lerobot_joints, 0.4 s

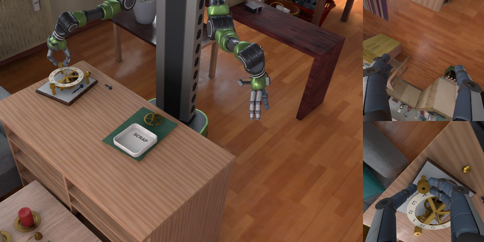R joints 15 -3 98 -25 -65 -138, 477 -368 883, -1 1 -100, -61 79 1, 23, tips 0 -21 145, 12 18 146, -12 19 146. L joints 41 35 73 -29 -110 -44, 532 686 1057, 33 34 -88, -94 6 -33, 126, tips 0 75 145, 12 -74 147, -12 -74 147. Torso joints 746. Base. Camera 1766 919 2073, -68 -31 -67, -46 89 4
{"right_j1.pos": 14.9, "right_j2.pos": -2.7, "right_j3.pos": 98.2, "right_j4.pos": -25.3, "right_j5.pos": -64.6, "right_j6.pos": -137.8, "right_grip.pos": 18, "right_thumb_x.pos": 0.0, "right_thumb_y.pos": -21.5, "right_thumb_z.pos": 144.7, "right_index_x.pos": 11.5, "right_index_y.pos": 17.7, "right_index_z.pos": 146.3, "right_middle_x.pos": -11.5, "right_middle_y.pos": 18.9, "right_middle_z.pos": 146.2, "left_j1.pos": 41.0, "left_j2.pos": 35.3, "left_j3.pos": 73.4, "left_j4.pos": -29.1, "left_j5.pos": -110.1, "left_j6.pos": -43.7, "left_grip.pos": 100, "left_thumb_x.pos": 0.0, "left_thumb_y.pos": 75.2, "left_thumb_z.pos": 145.4, "left_index_x.pos": 11.5, "left_index_y.pos": -74.1, "left_index_z.pos": 146.5, "left_middle_x.pos": -11.5, "left_middle_y.pos": -74.1, "left_middle_z.pos": 146.5, "t1.pos": 746.5, "forward.pos": 0.0, "left.pos": 0.0, "turn_left.pos": 0.0}

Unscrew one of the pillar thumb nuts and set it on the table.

{"right_j1.pos": 11.0, "right_j2.pos": 6.7, "right_j3.pos": 87.5, "right_j4.pos": -40.3, "right_j5.pos": -98.3, "right_j6.pos": -86.6, "right_grip.pos": 17, "right_thumb_x.pos": 0.0, "right_thumb_y.pos": -19.3, "right_thumb_z.pos": 145.6, "right_index_x.pos": 11.5, "right_index_y.pos": 16.4, "right_index_z.pos": 146.3, "right_middle_x.pos": -11.5, "right_middle_y.pos": 16.7, "right_middle_z.pos": 146.2, "left_j1.pos": 41.0, "left_j2.pos": 35.3, "left_j3.pos": 73.4, "left_j4.pos": -29.2, "left_j5.pos": -110.1, "left_j6.pos": -43.8, "left_grip.pos": 100, "left_thumb_x.pos": 0.0, "left_thumb_y.pos": 75.2, "left_thumb_z.pos": 145.4, "left_index_x.pos": 11.5, "left_index_y.pos": -74.1, "left_index_z.pos": 146.5, "left_middle_x.pos": -11.5, "left_middle_y.pos": -74.1, "left_middle_z.pos": 146.5, "t1.pos": 746.5, "forward.pos": 0.0, "left.pos": 0.0, "turn_left.pos": 0.0}
